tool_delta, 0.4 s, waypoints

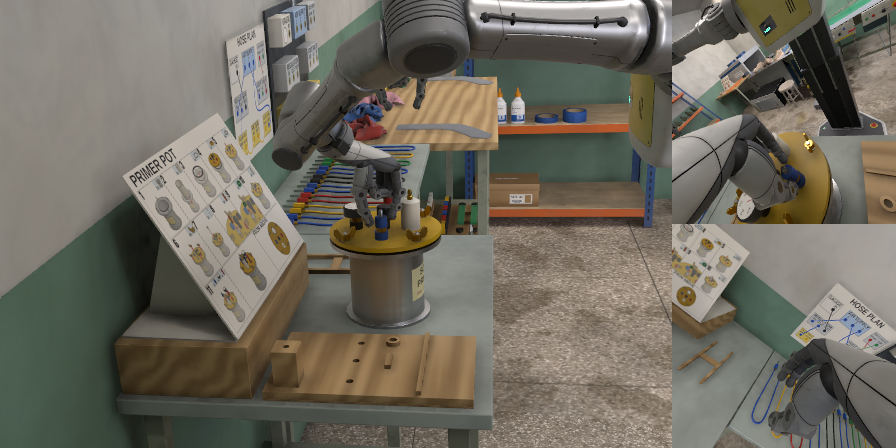R 122 384 1842, 0 100 0, -99 0 16, 44, tips 14 20 134, 26 81 135, 7 81 136, -11 44 71. L 48 481 1384, 4 100 2, -86 5 -51, 15, tips 15 -28 134, 16 -74 135, 7 -45 75, -11 -44 69. Base. Camera 687, -2 34 94, 100 6 0

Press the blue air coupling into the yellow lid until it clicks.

R500500500500500500501t500500500i500500500m500500500r500500500 L502503464500500500499t500499500i500500500m500499503r500500502 B500500500
